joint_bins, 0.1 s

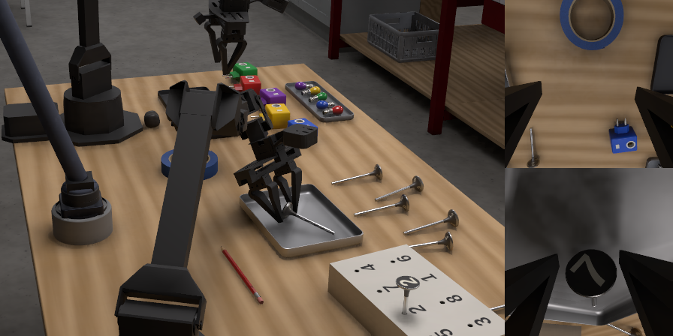R joints 66 49 56 -25 89 120, 350 -41 19, 30 -38 -88, 77 64 -1, 43. L joints 49 2 89 1 93 50, 290 198 221, -5 4 -100, -1 100 4, 66. Camera -52 -1290 705, 24 88 -42, 97 -25 2

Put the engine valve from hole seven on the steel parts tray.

128 128 126 128 131 127 165 128 128 128 128 128 128 255
